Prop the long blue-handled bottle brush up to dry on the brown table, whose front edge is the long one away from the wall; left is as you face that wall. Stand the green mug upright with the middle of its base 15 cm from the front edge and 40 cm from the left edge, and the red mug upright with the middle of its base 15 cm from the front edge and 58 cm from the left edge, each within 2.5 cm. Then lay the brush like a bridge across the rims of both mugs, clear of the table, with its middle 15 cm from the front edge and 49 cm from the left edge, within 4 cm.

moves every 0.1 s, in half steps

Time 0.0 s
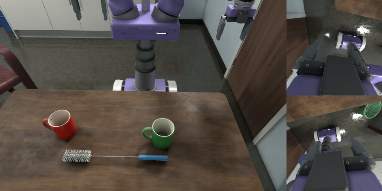C547 R453577423500600500400500503094e436493491 L597601427500600500400500503094e583498486

hold
R500504500 L500504500
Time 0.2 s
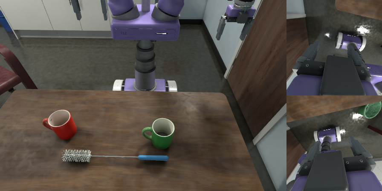C547 R453577423500600500400500503094e436493491 L597601427500600500400500503094e583498486

R500514500e500516500 L500514500e500516500
R500530500e500532500 L500530500e500532502
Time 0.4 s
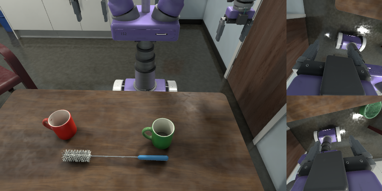C547 R453579423500600500400500503094e436495491 L597604427500600500400500503094e583499485

R500542500e500542500 L500542500e500542500
R500550500e500542498 L500550500e501544496
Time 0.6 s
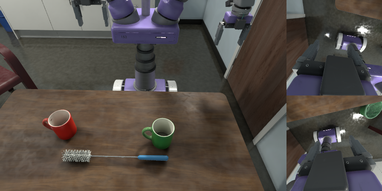C547 R453584423500600500400500503094e436499491 L597609427500600500400500503094e583503485

R500550500e500542498 L500550500e501544496
R500546500e500542498 L500546500e500542498
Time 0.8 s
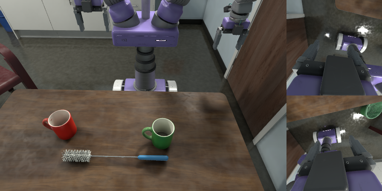C547 R453590423500600500400500503094e436504491 L597614427500600500400500503094e583508485

R500542500e500540500 L500542500e500540500
R500538500e500540500 L500538500e500540500
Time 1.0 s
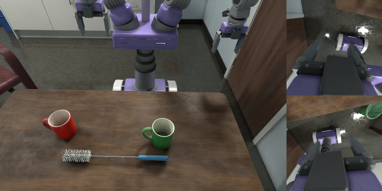C547 R453594423500600500400500503094e436509491 L597619427500600500400500503094e583513485

R500538500e500540500 L500540500e500540500
R500540500e500540500 L500540500e500540500
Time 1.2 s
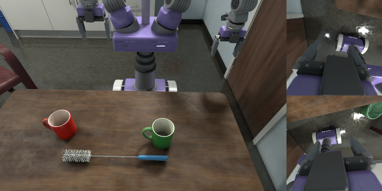C547 R453599423500600500400500503094e436513491 L597624427500600500400500503094e583517485

R500540500e500540500 L500538500e500540500
R500538500e500540500 L500538500e500540502
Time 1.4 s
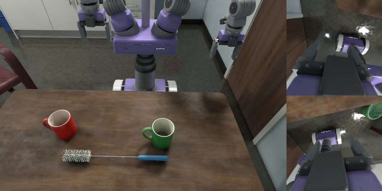C547 R453603423500600500400500503094e436517491 L597628427500600500400500503094e583522485

R500532500e499540504 L500532500e499538506
R500518500e499530504 L500518500e499528508
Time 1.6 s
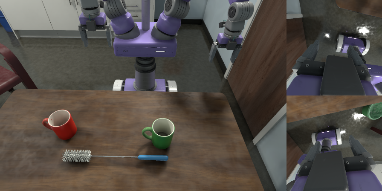C547 R453607423500600500400500503094e436522491 L597631427500600500400500503094e583526485

hold
L500500500
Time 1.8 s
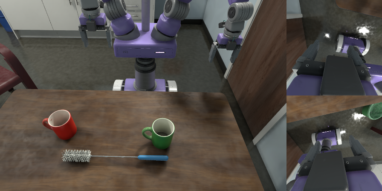C547 R453606423500600500400500503094e436524492 L597631427500600500400500503094e583528486

hold
hold
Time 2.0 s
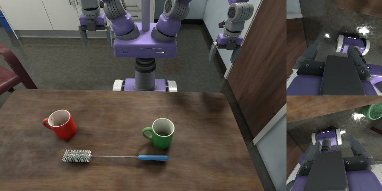C547 R453606423500600500400500503094e436523492 L597631427500600500400500503094e583527486

hold
R495500481496506501500 L485498481495504503500
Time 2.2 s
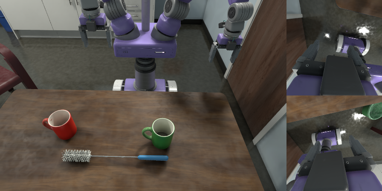C547 R452606422500600500400500504094e436523492 L597631427500600500400500503094e583527486

R488500460491512505500 L466494458489510506500
R482502440489516506500 L450492435483516507500
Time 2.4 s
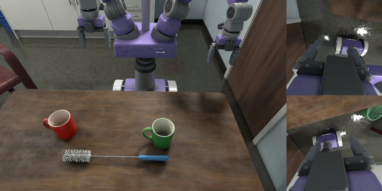C547 R451606417498600496400498509094e436524489 L592630421497600494400497508094e583528485

R478502427485520506500 L438490421478520509500
R476500423483522507500 L433488416476522510500
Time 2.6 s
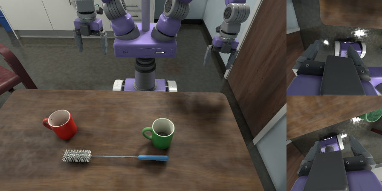C547 R448607408495599490402497518094e437525485 L585629412493599486402495517094e582528482

R475500421482522509500 L433486416476522512500
R475500421483522507500 L433486418476522512500
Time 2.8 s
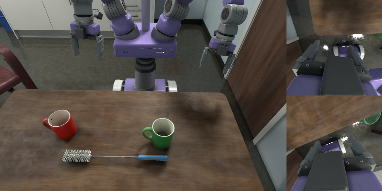C547 R445607400491598485404495526094e438527480 L578627403487597478404493526094e582529479

R475500421483522507500 L433486418476522512500
R474502423482522509500 L433484416474520512500
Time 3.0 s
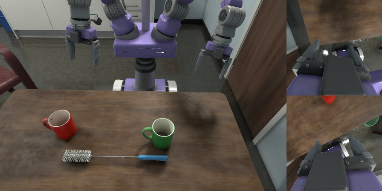C547 R443607391486597480406494535094e439528475 L570626394480594471407491534094e582531475

R476504423482522509500 L433486416474520510500
R476512425483522507500 L433488418476522510500
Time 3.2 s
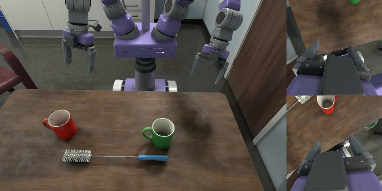C547 R440607382481595475410494543094e440531470 L563624384475590464410491543094e582533471

R476522427483522507500 L431492417476522512500
R475532431482522509500 L433498418476520512500
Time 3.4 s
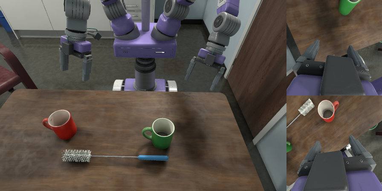C547 R437610375476593471414494551094e442534465 L555624375467585459414492551094e583537466

R479538434482522509500 L433502418476520512500
R478542436483522507500 L432506420476522510500
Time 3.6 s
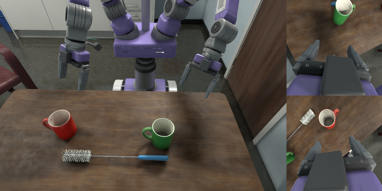C547 R435615367471590467419495558094e445537459 L548624366460580454419493558094e584542460

R478544438481522507500 L432508420476522510500
R478544440483522507500 L432508420474520512500
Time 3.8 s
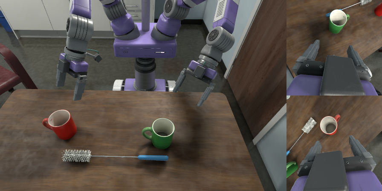C547 R432619361465587464425497566094e447542453 L540625357453574451424495565094e584548454

R479542442485520508500 L436508422476520512500
R484538451487514506500 L448508435482516509500
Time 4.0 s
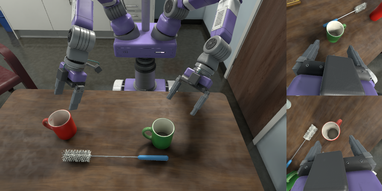C547 R430624354461584462429499571094e450547448 L533626349447567449429498571094e585556447

R488528464491510505500 L461506453487510506500
R493514481 L478502476
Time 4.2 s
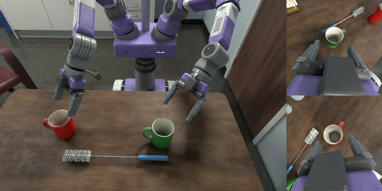C547 R429627351458582461432500573094e452551444 L529626345444564448432500573094e584562443

hold
L500500500
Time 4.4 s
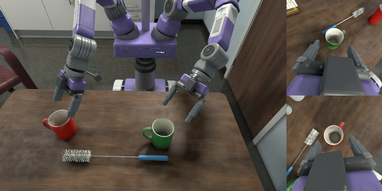C547 R429627350458582461432500573094e452552443 L529626344444564448432500573094e583563442

hold
R498502500 L498502498
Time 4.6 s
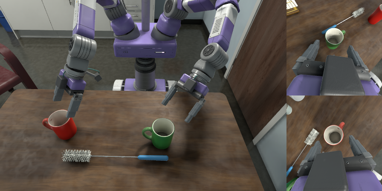C547 R429627350458582461432500573094e452552443 L529626344444564448432500573094e583563442

R497510495 L489506490
R494520489 L479514480
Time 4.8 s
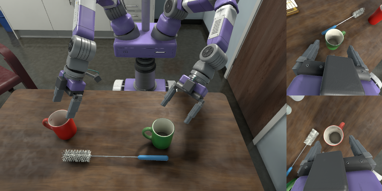C547 R429628350458582461432500573094e452553443 L528627343444564448432500573094e582563441

R488528484498500500500 L472526473
R483534481 L469536468
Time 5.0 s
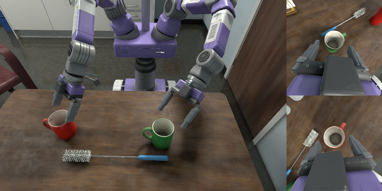C547 R427631348458582461432500573094e452555441 L524630340444564448432500573094e579566439

R481538481 L465538468
R481538481 L467538468
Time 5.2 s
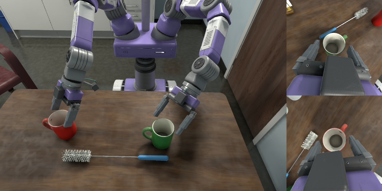C547 R425636346458582461432500573094e451559439 L520635336444564448432500573094e576571435

R482532485 L474532475
R490522488500500500474 L479524482500500500474
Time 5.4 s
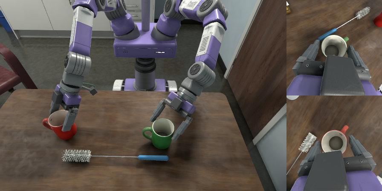C547 R423639344458582461432500573094e451563437 L518638334444564448432500573094e572575433

R495512493 L488512490
R496506497 L495506495
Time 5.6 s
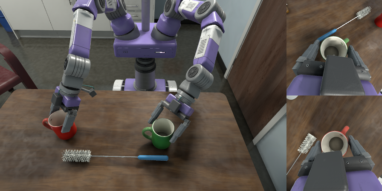C547 R423640343458582461432500573083e450565437 L516639333444564448432499573094e570577431

L500502498
R500500500
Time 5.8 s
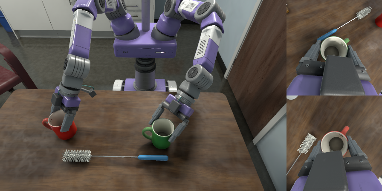C547 R423640343458582461432500573079e450565436 L517639332444564448432500573079e570578431

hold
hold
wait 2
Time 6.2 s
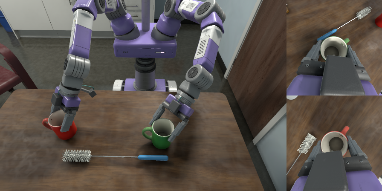C547 R423640343458582461432500573079e450565436 L517639332444564448432500573079e570578431

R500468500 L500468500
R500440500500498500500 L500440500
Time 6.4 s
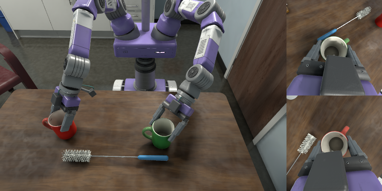C547 R422639343458582461432500573079e450564437 L517638332444565448432499573079e570576432

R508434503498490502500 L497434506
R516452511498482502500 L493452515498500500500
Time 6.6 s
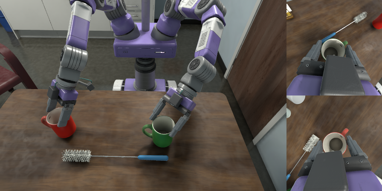C547 R423631344459582459429500571081e450560439 L516630333444564448432500573080e569572433

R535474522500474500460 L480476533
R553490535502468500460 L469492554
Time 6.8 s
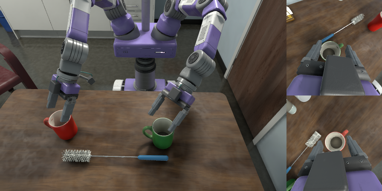C547 R426628346463581455423500564081e449554443 L514627336444564447432500573080e570567435

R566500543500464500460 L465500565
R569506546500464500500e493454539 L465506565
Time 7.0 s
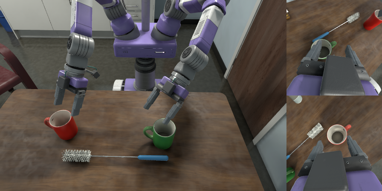C547 R434627351469581450415500552080e449548447 L511626343444564447431500573080e572562438

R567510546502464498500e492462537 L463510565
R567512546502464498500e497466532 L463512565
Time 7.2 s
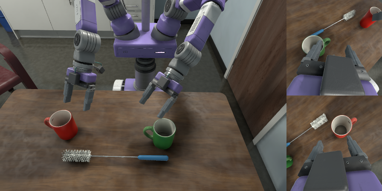C547 R441628356477582447408500540080e448543452 L507628350444564447431500573080e572558441

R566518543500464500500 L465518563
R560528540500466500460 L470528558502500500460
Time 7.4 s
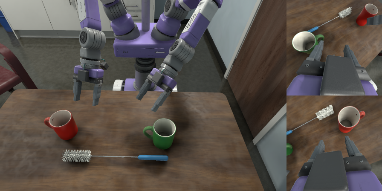C547 R449630361484581444404500527062e449540455 L503629357444564447431500573068e572554442

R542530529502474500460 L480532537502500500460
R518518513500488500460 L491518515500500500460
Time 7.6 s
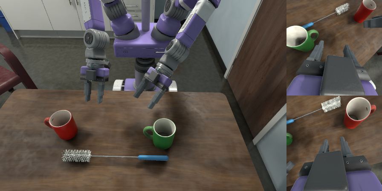C547 R453633364490582443401500517033e450539456 L500633362444564447431500573068e571554442

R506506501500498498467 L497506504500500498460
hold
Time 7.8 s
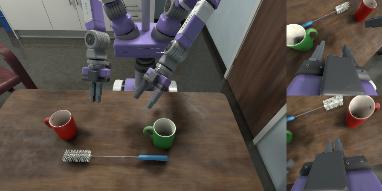C547 R455634364491582443401500515004e450539455 L500633363445564447431500573054e571554442

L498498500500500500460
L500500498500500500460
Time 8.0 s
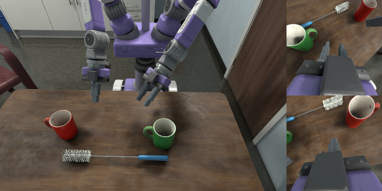C547 R454634364491582443401500516000e450539455 L500633363445565447431500573025e571554442

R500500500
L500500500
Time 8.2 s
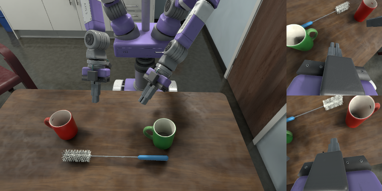C547 R454634364491582443401500516000e450539455 L500633362445565447431500573000e571554442

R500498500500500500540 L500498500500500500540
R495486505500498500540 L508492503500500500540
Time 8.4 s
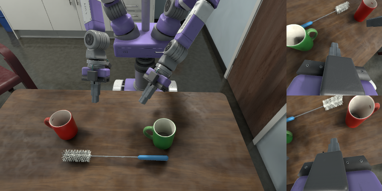C547 R454634364491582443401500516000e450539455 L500633362445565447431500573000e571554442

R488472512498492500540 L517484507500500500540
R472470508496482499540 L530476505500502500540
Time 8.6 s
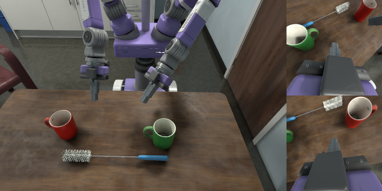C547 R453631366493581442401500513000e447537458 L502632363445565447431500573003e572552444

R461474493494474497540 L539474496500502500540
R452482484494470497540 L541478483500504500540
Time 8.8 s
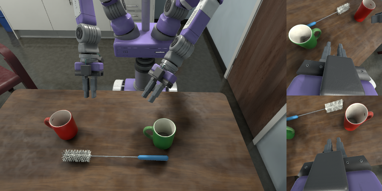C547 R449628365499580440400501504025e439538460 L506629363444565448432500573032e575552446

R451486480494466499540 L541480474500504500540
R451490480492466499540 L542482468500504500540
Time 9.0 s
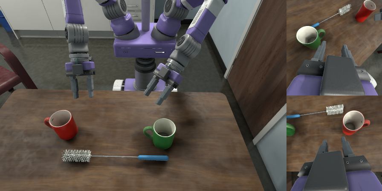C547 R444627363507579439400502491054e428542462 L511626360444565449433500574061e579553446

R451490480492466499540 L538484466500504500533
R449490479492466499500 L538488466500504500500
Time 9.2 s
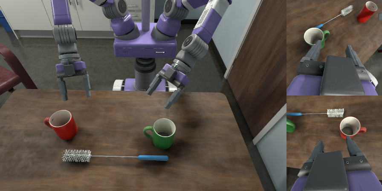C547 R438625361515577438402502479083e418548464 L515624356443565450434500575090e581555446

R449488479492466499500 L538488466500504502500
R450488482492468499500 L540492464500504502500
